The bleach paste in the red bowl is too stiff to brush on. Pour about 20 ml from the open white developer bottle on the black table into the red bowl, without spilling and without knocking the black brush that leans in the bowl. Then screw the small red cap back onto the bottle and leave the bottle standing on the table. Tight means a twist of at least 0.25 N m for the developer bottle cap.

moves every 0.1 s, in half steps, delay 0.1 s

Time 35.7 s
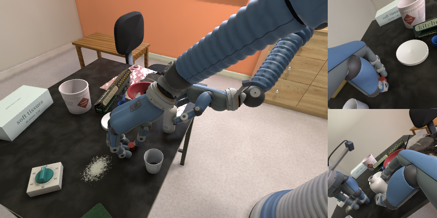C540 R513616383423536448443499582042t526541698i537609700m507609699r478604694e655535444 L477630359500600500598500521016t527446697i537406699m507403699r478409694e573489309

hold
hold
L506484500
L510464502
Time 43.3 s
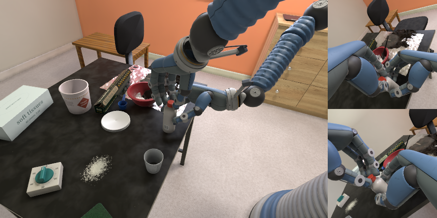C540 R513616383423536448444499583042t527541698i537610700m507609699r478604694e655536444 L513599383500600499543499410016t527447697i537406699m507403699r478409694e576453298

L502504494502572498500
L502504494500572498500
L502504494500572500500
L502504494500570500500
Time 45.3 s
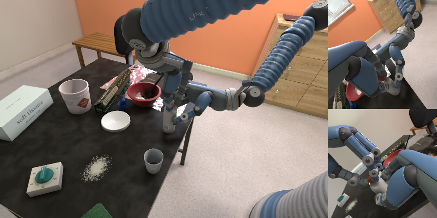C540 R513616383423536448444499583042t527541698i537609700m507609699r478604694e655536444 L512599381501600500450500413019t527448698i537405699m507403699r478408694e571484304

L504500498500478500500t500505500i500492500m500495500r500489500
L504496498500462500500i500495500
L504494500502442500500t500502500e503436484
L506492502502428502500
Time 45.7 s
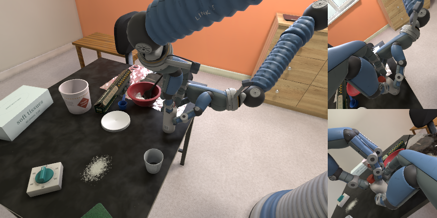C540 R513616383423536448443499582042t527541698i537609700m507609699r478604694e655536444 L512601381500600499461499408030t527453698i537398699m507397699r478398694e571478302

L506494504502416502500
L506494504500408502500
L504494504500404500500
L504494504500404500500
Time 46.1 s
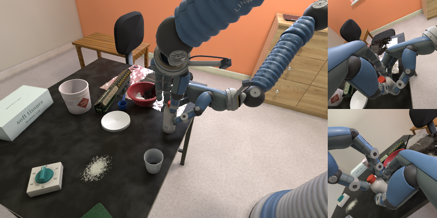C540 R513616383423536448443499582042t527541698i537609700m507609699r478604694e655536444 L513601382500600500509500400031t527454698i537398699m507397699r478396694e573460297

L504496502500404500500
L504498502500404502500
L502498500500404502500i500499500e540488576
L502498502500404500500e555494607
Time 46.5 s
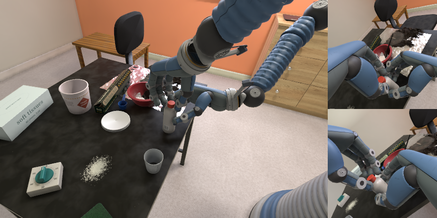C540 R513616383423536447443499582042t527541698i537609700m507609699r478604694e655536444 L513600383500600500564500424031t527454698i537398699m507397699r478396694e576451298

L502500504498404500500
L500498502498404500500e560518621
L502498502496406502500
L504498500496404502500
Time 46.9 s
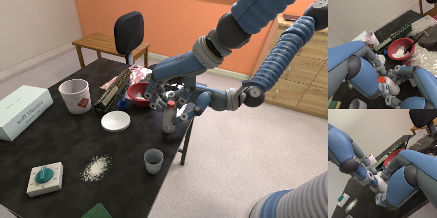C540 R513616383423536447443499582042t527541698i537609700m507609699r478604694e655536444 L511600383501600502596500474032t527454698i537397699m507397699r478396694e586449314

L502500500496406500500
L502500500496410500500t500499500m500501500r500502500
L502500500498426500500t500495500i500503500m500505500r500505500
L504500500498446500500
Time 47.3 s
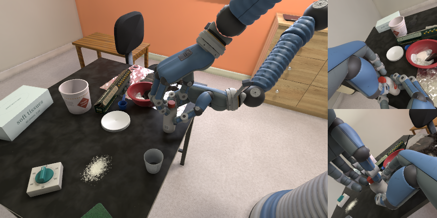C540 R514616383423536448444499583042t527541698i537609700m507609699r478604694e655536444 L511600383500600500595500532032t527454698i537397699m507397699r478396694e590458324

L504498500500470500500m500505500r500505500
L502496498500488500500t499496500i500503500m500505500r500505500
Lt499501500i500503500m500505500r500505500
L500496498i500503500m501500500r500505500
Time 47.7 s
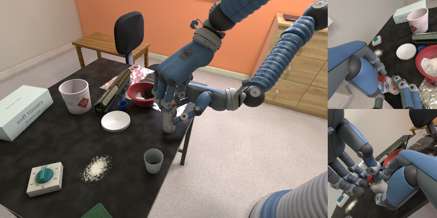C540 R513616383423536448444499583042t527541698i537609700m507609699r478604694e655535444 L511601383500600500583500555022t527449698i537400699m507403700r478403694e590465328

Lt500502500i500503501r500505500
Li500503501r500505500
Li500504500r500505500
Li500507500r500505500
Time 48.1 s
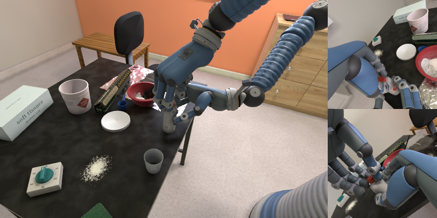C540 R513616383423536448444499583042t527541698i537609700m507609699r478604694e655536444 L511601383500600500584500555022t526451698i537404700m507403700r478409694e590465328

Li500506500r500505500
Lt500496499i499502499r500498500
Lt501487497i499505497m500503499
Lt502480495i499508496m500505498
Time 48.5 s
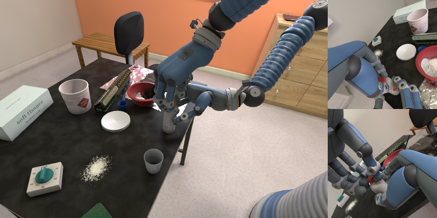C540 R514616383423536448444499583042t527541698i537609700m507609699r478604694e655536444 L511601383500600500584500555021t526452698i537408700m508403700r478414694e590465328

L502496500500510500500t502480495i500511496m500506498
L504496500500524500500t502479494i500512496m500507497e498498496
L504496500500544500500
Rm501492498r500496499 L504496498502560500500t502478493i499514495m501508497
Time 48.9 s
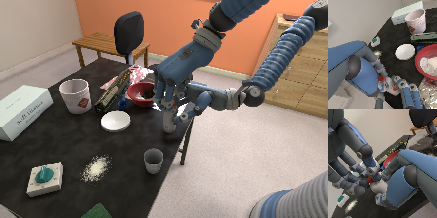C540 R513616384423536448444499583042t527541698i537609700m507609699r478604694e655535444 L511601383500600499587500550016t526447697i538408700m507403700r478410694e590464327

L504496498502568500500t503475491i498516494m501509496
L504496498502570500500t503472490i498518493m501509496
L506498500502570500500e484476463
L508498500502570498500
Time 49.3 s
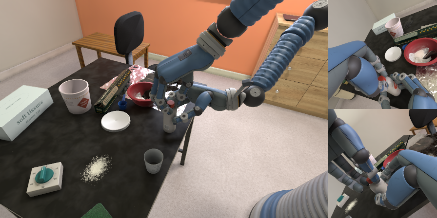C540 R513616383423536448444499583042t528541698i537609700m508608699r478602693e655535444 L511601383500600499599501513015t526446697i537407700m507403699r478410694e590454322

Rr500499500 L508498498502570498500
L508498498502570498500
L508498496502570498500
Rt500528493r500501500 L508498498504572498500t498479493i499518493m502505498
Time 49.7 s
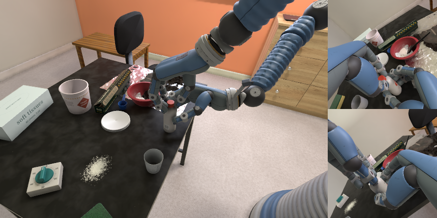C540 R514616384422537448444499583042t528540698i537609700m508608698r478601693e655535444 L512601383499600498595500470014t529445697i537405700m506405698r478410694e587449316

L508498496504572496500t496482494i499517494
L506500494504572496500t499479493i499518494m502507498
Rr500498500 L506500494504570496500t500475491i499519493
L506500494504570496500t502472490
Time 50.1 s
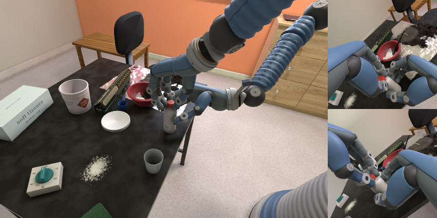C540 R514616384423537448444499583042t529540698i537609700m508608699r478602693e655535445 L512601383499600498573500432014t526447697i538407699m507405698r478410694e579450302

L506500494502570496500
Rt499528493r500502500 L506500494500568496500e484554509
L506500496500558498500
L506500496500546498500
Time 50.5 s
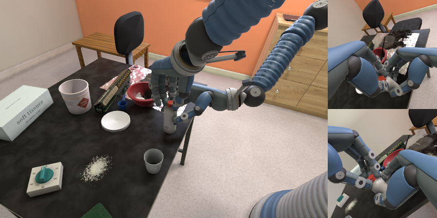C540 R514616383423536448444500583042t529540698i537609700m508608699r478601693e655535445 L512601382499600500536500407014t527446697i538408700m507406698r478410694e574455296

Ri499480495m500494499r500498500 L504500498500540498500
L504500498500540496500e493560528
L504500498500542496500
Rr500502500 L504500498498542498500
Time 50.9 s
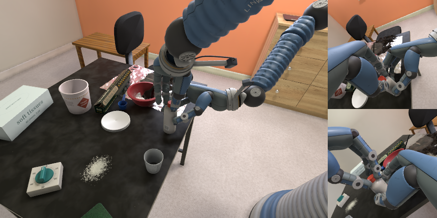C540 R514616383423536448444500583043t528540698i536609700m507608699r478601693e655535445 L513601382499600500509501400014t528446697i538407700m507406697r478410694e572461295

L504500498498542498500t497473491
L506500498498544498500
Rt498529492r500498500 L506500498498544498500
L506500498498544498500t494474490i498521492m501503499
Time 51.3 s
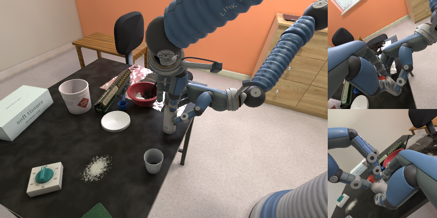C540 R514616383423536448444499583043t528539698i536608699m507607699r478602693e655535444 L512601382499600501482501402013t532445697i538406700m507407697r478410694e571469298

L506500498498544500500
Rr500502500 L506500498498542500500t491474490
L506500498498530500500
L508498498496516498500t488475490
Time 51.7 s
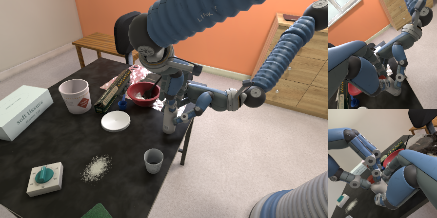C540 R514616383422536448444499583042t528539698i536608699m507607699r478600693e655536444 L512601381499600501457501410012t535444697i537405700m507409697r478410694e570480301

Ri500482495r500498500
Lt486475491m500501501
hold
Rt498530492r500502500
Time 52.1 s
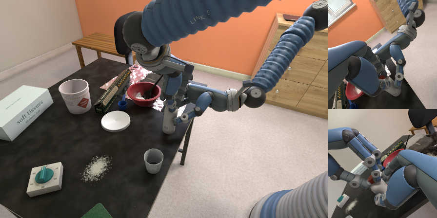C540 R514616383422536449445499583042t528539698i536607699m507607699r478601693e655536444 L513601381500600501451501413012t535444697i537405700m507409696r478410694e571484303

L506500500t485475490m501500501
hold
Rr500498500 Lt483475490i499523491
hold
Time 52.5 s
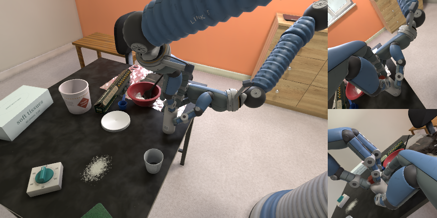C540 R514616383422536449445499583043t527538698i536607699m507607699r478602693e655536444 L512601381500600501451501413012t535445697i537405700m507409697r478410694e571484303

hold
Rr500502500 Lt482475489
hold
hold
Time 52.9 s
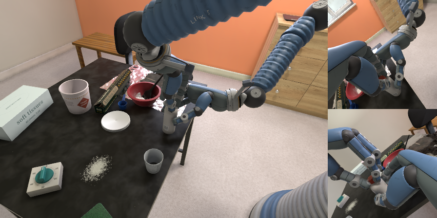C540 R514616383422536449445499583043t527538698i536607699m507607699r478600693e655536444 L512601381500600501452501412012t534445697i537405700m507409697r478410694e571484303

Rt497530492r500498500
hold
L506496498500500500500
Ri500483496r500502500
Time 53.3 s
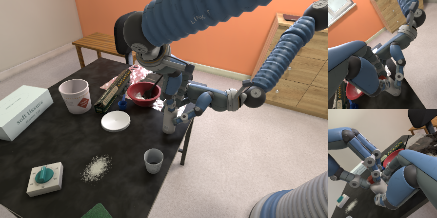C540 R513616383422536449445499583043t527538699i536607699m507607699r478601693e655536444 L512601381500600501452501412012t534445697i537405700m507409697r478410694e571484303

hold
hold
Rr500498500
L506496498500500500500
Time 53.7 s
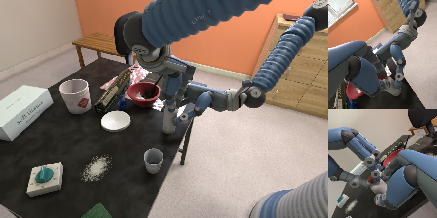C540 R513616383422536449445499583043t527538699i536607699m507607699r478602693e655536444 L512601381500600502453502412012t533445697i537405700m507409697r478410694e570483302

hold
Rr500502500
hold
hold
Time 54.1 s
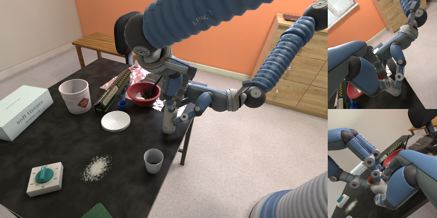C540 R513616383422536449445499583043t527538699i536607699m507607699r478600693e655536444 L512601381500600502454502411012t533445697i537405700m507409697r478410694e570481301

Rt497531492r500498500 L506498502496500500500t493485495i500514495m501500501
Rt497523494i500487497m501497499 L506500504494496500500t498497499i500502499m500500501
Rt499508498i500496499m500499499r500499500 L506500504494492500500t500501500i500499500m500499500r500499500
Rt501499500i500501500m500501500r500502500 L506500504496488500500t498502500i500498500m500497500r500497500
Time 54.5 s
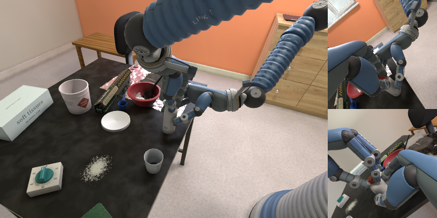C540 R513616383422536449445499583043t527539698i536607699m507607699r478601693e655536444 L512601381500600502455501411013t535445697i537404700m507409697r478410694e570481301

Rt501498500i500502500m500502500r500504500 L506500502498488500500t497503500i500497500m500495501r500495500
Rt501497500i500503500m500503500r500505500 L506498502500488500500t496506500i500492500m500491502r500491500
Rt500497500i500504500m500504500r500506500 L506498502500490502500t493515500i500485499m500486502r501488499
Rt500490499i500512500m500512500r500515500 L504498502500492502500t494513500i500489499m500483502r500487500
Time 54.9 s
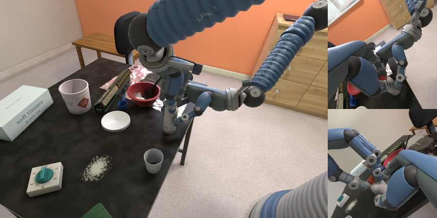C540 R513616383423536448444499583048t527535699i537609699m507609699r478604693e655536444 L513601381500600500461500408021t534449697i537400700m507405697r478405694e570478301

Rt499486500i500517501m500517501r500516501 Lt495508501m500487502r500488500
R504494500t499489500r500517500 L502492500500496500500m500495501
Rr500512500 L504488500
R504492500t500499500m500503500 L504482500t499499500i500501500
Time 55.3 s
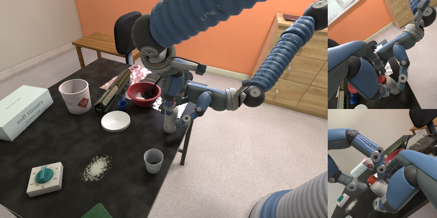C540 R513616383423536448444499583077t527522698i537626700m507625699r478621694e655535444 L513601382500600500465500406047t527462698i537389699m507388699r478390694e570476300

R510490504 L504468500
R517486511 L504454498
R535480524 L502438490
R547472532 L501426482
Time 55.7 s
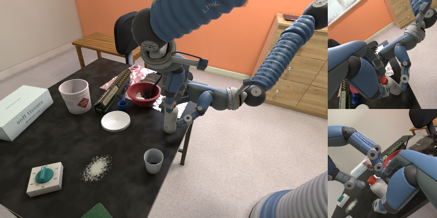C540 R515615384423536448444499583080t526521698i537627700m507628700r478629694e656535446 L513597382500600500466500406045t527461698i537390699m507389699r478389694e571473300

R556464541 L496422468
R556458539 L494426458
R550452534 L490436449
R543450528 L490446449
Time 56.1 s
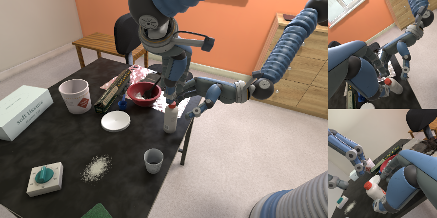C540 R523610390422537448444499583080t526521698i537627700m507628699r478629694e661530455 L512585377499600500466500406045t527461698i537390699m507389699r478389694e572462295

R533454522 L492456454
R525458517 L494466462
R517470511 L497476472
R512478507 L499484482
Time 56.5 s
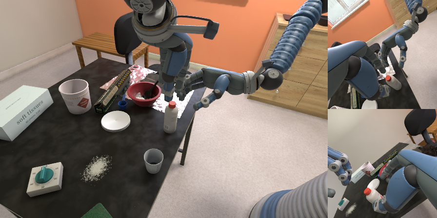C540 R530603394423537448444499583081t526521698i537627700m507628699r478629694e666523463 L510577369500600501466501406045t527461698i537390699m507389699r478389694e571456288

L500490492
L502494496
R502494500
hold
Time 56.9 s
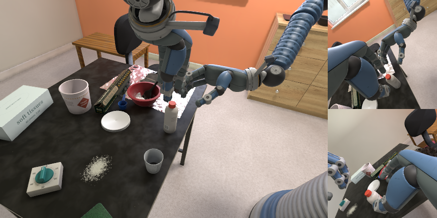C540 R531600395423536448444499583081t526521698i537627700m507628699r478629694e667521465 L509575367500600500466500406045t527461698i537390699m507389699r478389694e571455287

hold
hold
hold
L504496500
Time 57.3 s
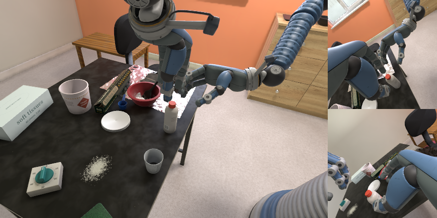C540 R531600395423536448443499582081t526521698i537627700m507628699r478629694e667521465 L509575367500600500466500406045t527461698i537390699m507389699r478389694e571455287

hold
hold
hold
L504496500
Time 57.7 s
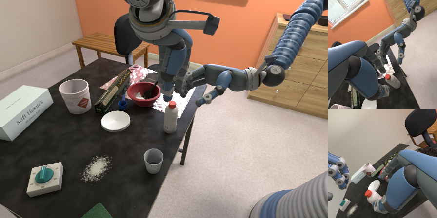C540 R531600395423536448443499582081t526521698i537627700m507628699r478629694e667521465 L509575367500600500466500406045t527461698i537390699m507389699r478389694e572455287

hold
hold
hold
hold
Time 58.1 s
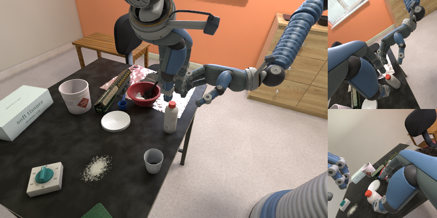C540 R531600395423536448443499582081t526521698i537627700m507628699r478629694e667521465 L509575367500600500466500406045t527461698i537390699m507389699r478389694e572455287

hold
hold
hold
hold
